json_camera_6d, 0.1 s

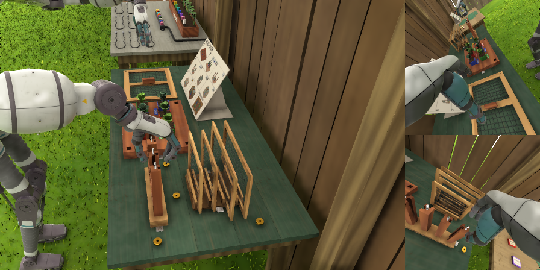R -141 62 1042, -4 81 59, 98 -8 18, 48, tips 21 24 153, 34 92 154, 9 93 154. L -324 -514 1852, -3 81 58, -36 -55 75, 119, tips 22 14 152, 30 -130 154, 6 -130 154. Base. Camera 939, 3 -82 -58
{"right": {"position": [-0.141, 0.062, 1.042], "rotation": [-0.191, -0.582, 0.790, 0.981, -0.082, 0.177], "gripper": 0.048, "thumb": [0.021, 0.024, 0.153], "index": [0.034, 0.092, 0.154], "middle": [0.009, 0.093, 0.154]}, "left": {"position": [-0.324, -0.514, 1.852], "rotation": [-0.931, 0.188, -0.313, -0.364, -0.549, 0.752], "gripper": 0.119, "thumb": [0.022, 0.014, 0.152], "index": [0.030, -0.130, 0.154], "middle": [0.006, -0.130, 0.154]}, "base": [0.000, 0.000, 0.000]}

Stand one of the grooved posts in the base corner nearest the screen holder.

{"right": {"position": [-0.142, 0.071, 1.050], "rotation": [-0.191, -0.582, 0.791, 0.981, -0.082, 0.177], "gripper": 0.048, "thumb": [0.022, 0.024, 0.153], "index": [0.034, 0.092, 0.154], "middle": [0.009, 0.093, 0.154]}, "left": {"position": [-0.324, -0.513, 1.853], "rotation": [-0.931, 0.188, -0.313, -0.364, -0.549, 0.752], "gripper": 0.119, "thumb": [0.022, 0.014, 0.152], "index": [0.030, -0.130, 0.154], "middle": [0.006, -0.130, 0.154]}, "base": [0.000, 0.000, 0.000]}
